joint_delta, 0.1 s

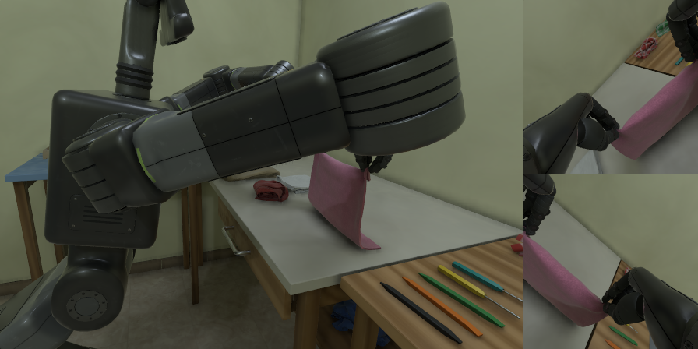R joints 125 40 -93 114 72 -76 68, 526 -101 1000, 12 2 -99, 98 17 12, 0, tips 15 40 124, 23 52 126, 2 49 126, -12 47 121, -28 49 110. L joints 131 41 -101 114 75 -70 68, 528 107 1000, 12 -3 -99, -98 18 -12, 0, tips 14 -38 124, 22 -49 125, 4 -51 125, -12 -47 121, -28 -49 109. Torso joints 173. Base. Camera 136 -632 1139, 27 93 -26, 96 -27 4

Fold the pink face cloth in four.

R492508497535489494527500t504530484i496480491m502490495r500500500l500500500 L495510498534490493524500t506468484i497519491m501509495r500500500l500500500
